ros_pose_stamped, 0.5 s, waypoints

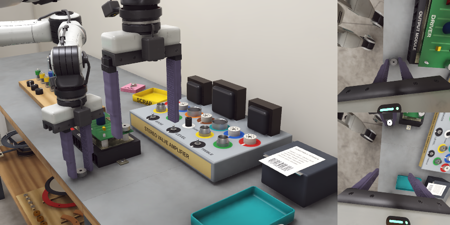R 524 -202 1016, 0 0 -100, 91 42 0, 108. L 380 -24 839, 0 0 -100, 79 61 0, 34. Camera 467 -850 1288, 14 92 -36, 99 -16 -3
right_pose: {position: {x: 0.5243, y: -0.2024, z: 1.0162}, orientation: {x: -0.538, y: -0.843, z: 0.003, w: 0.001}}
right_gripper: {position: 0.1076}
left_pose: {position: {x: 0.3796, y: -0.0237, z: 0.8389}, orientation: {x: -0.442, y: -0.897, z: 0.001, w: 0.002}}
left_gripper: {position: 0.0340}

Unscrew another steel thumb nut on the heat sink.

right_pose: {position: {x: 0.5242, y: -0.2025, z: 1.0163}, orientation: {x: -0.537, y: -0.843, z: 0.003, w: 0.000}}
left_pose: {position: {x: 0.3850, y: -0.0204, z: 0.9261}, orientation: {x: -0.824, y: -0.567, z: -0.001, w: -0.001}}
